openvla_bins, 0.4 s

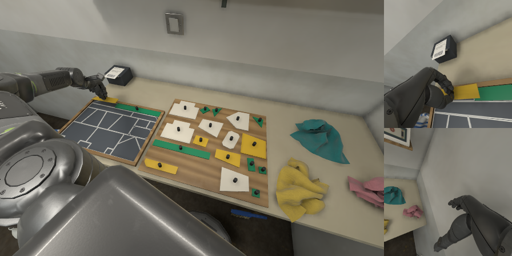R 583 9 -36, 0 61 79, 89 -36 27, 96, tips 15 -12 123, 21 106 124, 4 106 125, -13 107 122, -28 104 102. L -481 -172 810, 2 60 80, 15 79 -59, 5, tips 15 -36 124, 24 -55 125, 6 -57 125, -10 -43 56, -22 -42 51. Base. Head 33 52. Camera 601, 0 -61 -79

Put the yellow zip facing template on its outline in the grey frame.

128 128 128 128 128 128 255 128 128 128 128 128 128 128 128 128 128 128 128 128 128 128 116 136 143 129 128 128 0 128 128 128 128 128 128 128 128 128 128 128 128 128 128 128 128 128 128 128 128
